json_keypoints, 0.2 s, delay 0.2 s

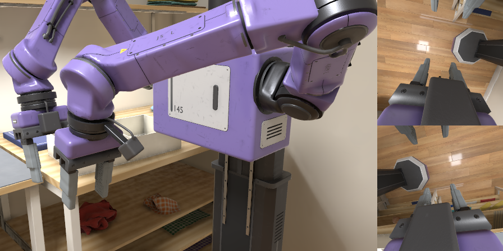R 474 -56 176, 0 25 -97, 100 -2 0, 50. L 476 70 176, -1 -24 -97, -100 2 0, 50. Base. Camera 757 586 455, -69 -67 -27, -70 71 1
{"right": {"points": [473.4, -85.5, 292.2, 438.8, -55.2, 176.0, 508.7, -56.5, 175.9]}, "left": {"points": [476.3, 99.3, 291.9, 440.3, 70.8, 175.6, 510.8, 69.6, 175.5]}, "base": [0.0, 0.0, 0.000]}

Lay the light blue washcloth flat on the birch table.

{"right": {"points": [471.9, -85.4, 292.8, 437.7, -54.9, 176.5, 507.7, -56.3, 176.6]}, "left": {"points": [475.0, 99.7, 292.5, 439.2, 71.0, 176.2, 509.7, 69.9, 176.1]}, "base": [-115.8, 0.0, 0.000]}
